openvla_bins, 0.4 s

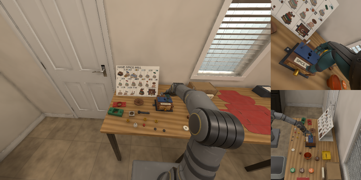R 252 69 724, -1 78 63, 20 -61 76, 55, tips 13 6 104, 20 74 105, 5 74 105. Base. Camera 630, 0 -78 -63

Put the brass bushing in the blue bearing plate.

70 154 95 129 165 157 158 128 128 128 128 127 128 128 128 128 128 128 128
